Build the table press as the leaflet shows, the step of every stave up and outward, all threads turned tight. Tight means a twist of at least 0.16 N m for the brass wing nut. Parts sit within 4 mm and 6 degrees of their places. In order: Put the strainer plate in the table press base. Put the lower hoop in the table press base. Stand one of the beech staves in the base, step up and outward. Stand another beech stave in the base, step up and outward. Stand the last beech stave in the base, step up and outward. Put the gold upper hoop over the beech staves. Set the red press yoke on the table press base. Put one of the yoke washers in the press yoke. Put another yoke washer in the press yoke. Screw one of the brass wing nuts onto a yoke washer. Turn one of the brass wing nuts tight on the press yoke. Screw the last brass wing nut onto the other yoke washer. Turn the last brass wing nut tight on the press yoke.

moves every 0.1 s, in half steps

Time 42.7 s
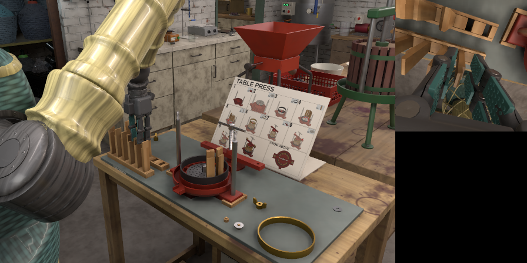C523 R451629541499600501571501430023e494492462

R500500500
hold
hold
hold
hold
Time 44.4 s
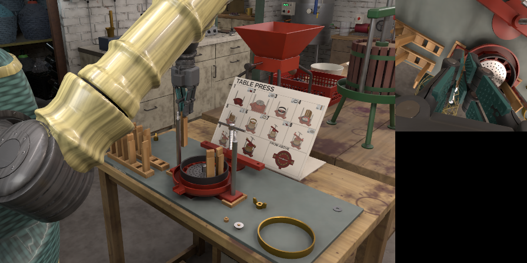C523 R493605544499600501587501451006e521493442

R581472431500488500500e554488419
R575472425498486500500e552490412
R572476420498486500500e550494410
R570480420498486500500e548498410
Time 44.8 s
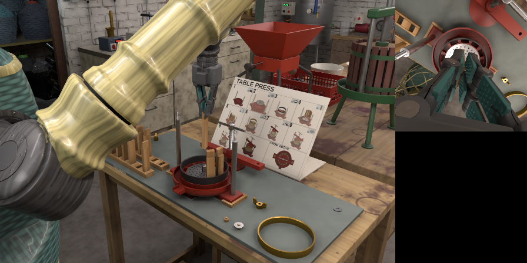C523 R510600527499600501592502460006e533491422

R565486426498484500500e544504416
R558496435498482498500e537510429
R542512456498482498500
R526532476500484500500
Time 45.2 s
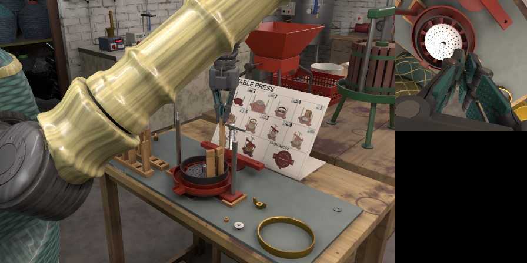C523 R521601514499600501596501473006e541493407

R511552493
R502564498
R498554500e508520521
R498534500e507516515
